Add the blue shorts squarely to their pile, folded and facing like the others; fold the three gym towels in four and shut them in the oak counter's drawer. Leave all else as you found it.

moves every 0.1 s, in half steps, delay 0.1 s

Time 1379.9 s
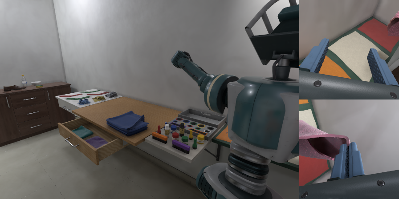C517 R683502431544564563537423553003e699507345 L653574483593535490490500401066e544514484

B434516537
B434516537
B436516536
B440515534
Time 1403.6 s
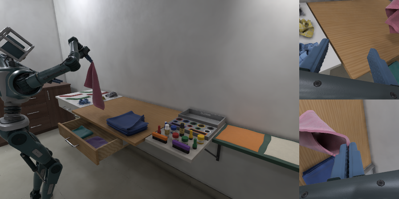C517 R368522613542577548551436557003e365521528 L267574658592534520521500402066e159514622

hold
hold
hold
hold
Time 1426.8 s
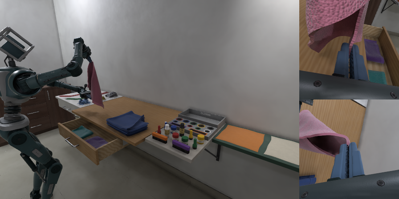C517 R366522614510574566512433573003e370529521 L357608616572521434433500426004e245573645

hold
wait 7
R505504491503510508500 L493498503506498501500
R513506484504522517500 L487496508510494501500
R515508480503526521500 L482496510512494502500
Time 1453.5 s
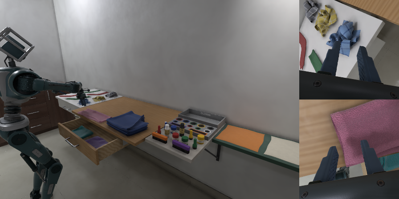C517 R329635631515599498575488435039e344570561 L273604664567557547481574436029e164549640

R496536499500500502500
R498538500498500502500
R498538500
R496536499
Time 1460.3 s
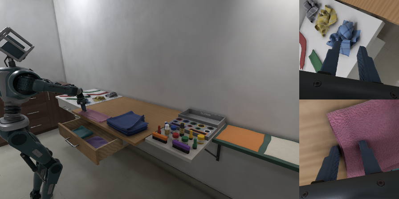C517 R328649631514599497574487434034e339577562 L273604664567557547481574436029e164549640

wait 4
R500504500
R500504500500500500495
R500506500
hold
hold
R498504502500500502496
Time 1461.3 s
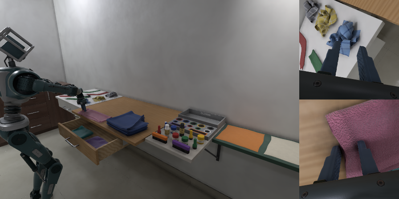C517 R328649631515599497574487434030e339577562 L273604664567557547481574436029e164549640

hold
R498506502502498502495
hold
R498506500502500500495
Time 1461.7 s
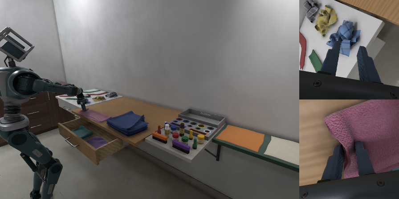C517 R328648631514599497574487434022e339577562 L273604664567557547481574436029e164549640

hold
R498506500500500502496
hold
R498506502500500502496
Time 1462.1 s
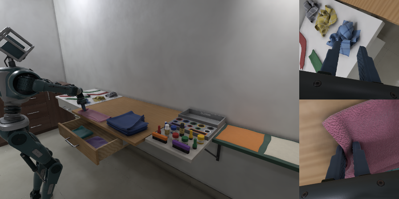C517 R328648631515599497574487434014e339577562 L273604664567557547481574436029e164549640

hold
R498506500500500500496
hold
hold
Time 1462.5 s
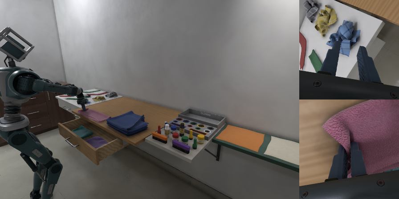C517 R328648631514599497574487434007e339577563 L273604664567557547481574436029e164549640

hold
R498504500
hold
R500506500
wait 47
R502492498502500500500
R505484495504500503500
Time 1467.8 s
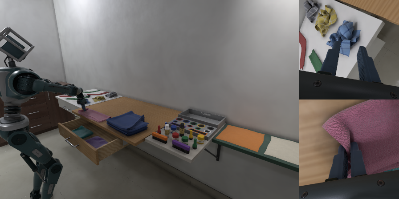C517 R328648631514599497574487434007e339577563 L273604664567557547481574436029e164549640

R507478493506500503500
R509476493504500503500
R511472492504500503500
R514470490
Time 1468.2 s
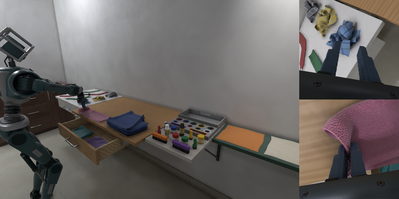C517 R329644630513599500575490434007e343575560 L273604664567557547481574436029e164549640

R518470487504500503500
R518468485506500503500
R523466481505500505500
R525464479505500505500
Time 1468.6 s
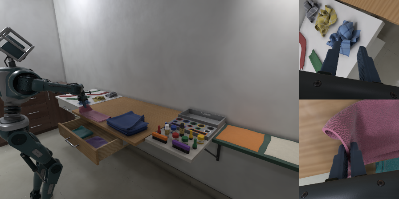C517 R333637627511599503575494434007e350572555 L273604664567557547481574436029e164549640

R530464476506500503500
R532464474506500503500
R534466473505500505500
R534468473505500505500
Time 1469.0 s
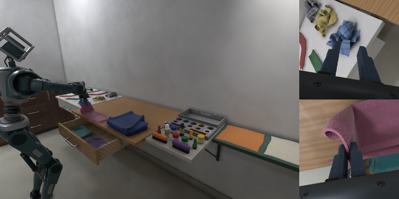C517 R340628621508599508575499434007e358569547 L273604664567557547481574436029e164549640

R534472473505500505500
R532476472506500503500
R532480474506500503500
R532482474503500505500
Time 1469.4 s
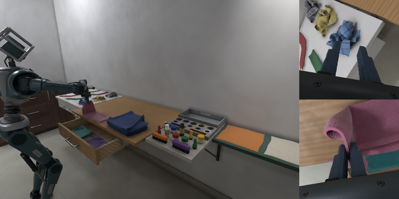C517 R346623616505599512575504434007e365567538 L273604664567557547481574436029e164549640

R532484474503500505500
R532486474505500505500
R532486474505500505500
R532488474505500505500
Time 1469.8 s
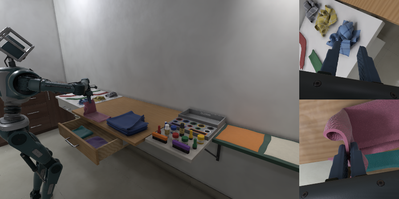C517 R354619610502599516575509434007e369566529 L273604664567557547481574436029e164549640

R534490475505500505500
R534492473505500505500
R532494472505500505500
R532496474503500505500
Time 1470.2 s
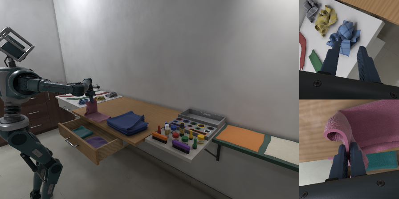C517 R361617604499598520574514435007e372565520 L273604664567557547481574436029e164549640

R532498474503500505500
R532502474505500505500
R532506474505500505500
R534508475503500505500
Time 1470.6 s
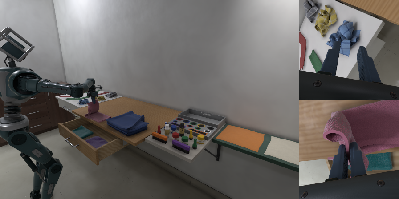C517 R368617598495597523574519435007e373565512 L273604664567557547481574436029e164549640

R534510475503500505500
R532514474505500505500
R532516474505500505500
R530516476505500505500
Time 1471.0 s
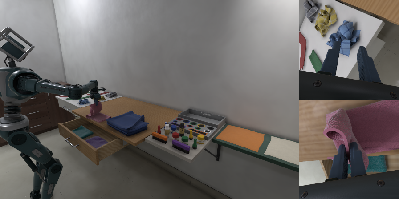C517 R375619593492596526573523436007e373566505 L273604664567557547481574436029e164549640

R528514478505500505500
R525516479503500505500
R525518481503498505500
R523520483503498505500
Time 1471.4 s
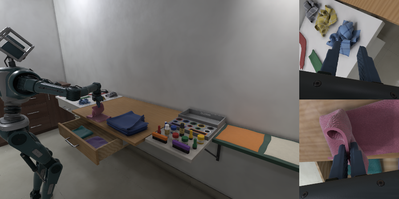C517 R381623588489595529572528437007e373567499 L273604664567557547481574436029e164549640

R520522485503498505500
R520522485504498503500
R518526485504498503500
R518528487504498503500
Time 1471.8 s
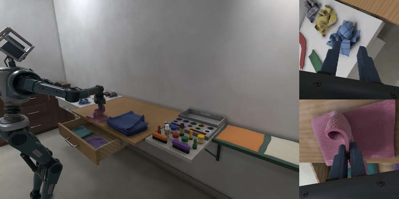C517 R386628584485594531572532439007e373569496 L273604664567557547481574436029e164549640

R516530488503498505500
R514528490
R509518493502498502500
hold
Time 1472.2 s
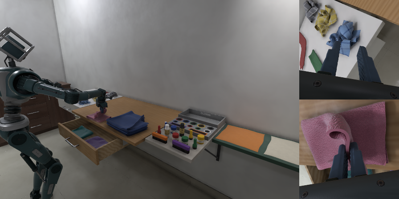C517 R389634582483593533572534440007e372571495 L273604664567557547481574436029e164549640

hold
hold
R504508499502500502500
R509516495503500505500
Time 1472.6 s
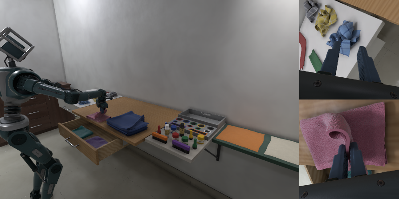C517 R389634582482593533573535441007e372572495 L273604664567557547481574436029e164549640

R509520493503500507500
R509520493503500507500
R509518493503498507500
R507516495503498507500
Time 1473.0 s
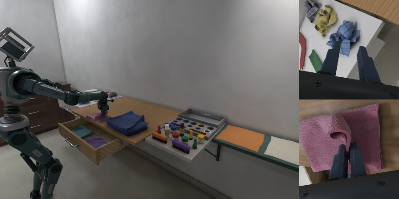C517 R391638581478591535571540442007e371573495 L273604664567557547481574436029e164549640

R507516495503500507500
R507516495
R507514495501500504500
R505512497501498504500
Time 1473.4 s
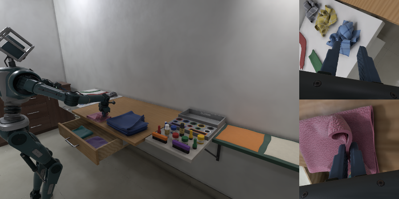C517 R393642579474589537570543443007e371575496 L273604664567557547481574436029e164549640

R503512496501498504500
R503512496503500505500
hold
R500502498500500502500
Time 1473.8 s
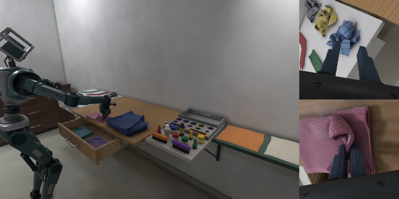C517 R394644579471588538568547444007e370577497 L273604664567557547481574436029e164549640

R500500500
hold
hold
hold
R502500498498500498506
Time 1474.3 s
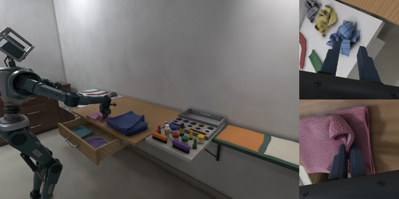C517 R394644579471588537568547444007e370577497 L273604664567557547481574436029e164549640

R505498497
R505498497498500498507
R505498497
R505498497500500498506
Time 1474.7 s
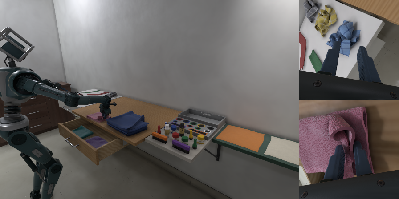C517 R394644578472589537569545443020e370577497 L273604664567557547481574436029e164549640

R507498495498500498500
R507496495498500498503
R507494495498500498500
R507494493498500498504
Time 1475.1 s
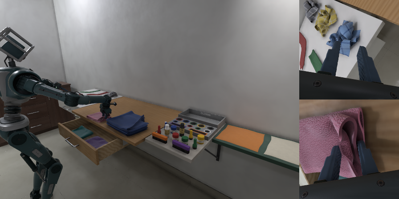C517 R395643577473589536570544443029e371576497 L273604664567557547481574436029e164549640

R509492491497500495500
R512488490497500495504
R512486490496500497500
R509486491496500497503
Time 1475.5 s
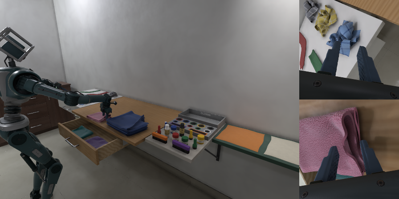C517 R398641575476591534571541442037e371575496 L273604664567557547481574436029e164549640

R509484493497500495500
R505482495497500495504
R503482496497500495500
R500480498495500493504
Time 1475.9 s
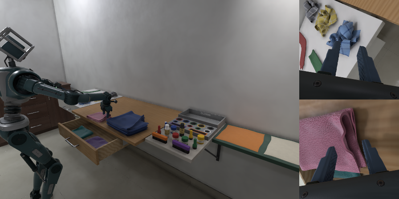C517 R399638574478592532572537441044e372573495 L273604664567557547481574436029e164549640

R500478498491502491500
R498476498492502489504
R496474501491502491500
R494474501493502491500
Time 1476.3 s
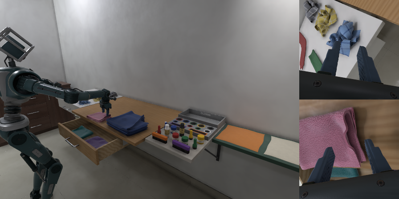C517 R399633573485595527573529439052e372570493 L273604664567557547481574436029e164549640

R495482503
R498494500498500498500
hold
hold
